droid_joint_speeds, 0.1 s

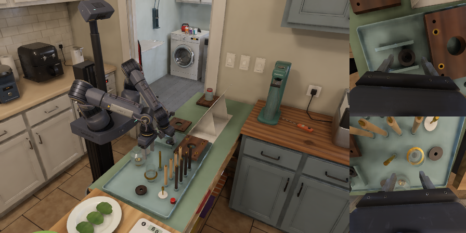R joints 28 39 39 89 -47 69 23, 513 -260 1015, 0 1 -100, 5 -100 -1, 63. L joints -58 69 -41 88 2 49 107, 476 22 919, 10 35 -93, 97 -25 0, 76. Torso joints 587. Base. Camera 1094 -1046 1817, -41 75 -51, 87 49 2

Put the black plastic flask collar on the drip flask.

[0.00, 0.00, 0.00, 0.00, 0.00, 0.00, 0.00, 0.42, 0.03, 0.04, 0.01, 0.01, 0.01, -0.06, 0.00, 0.31, -0.001, 0.000, 0.000, 0.00]
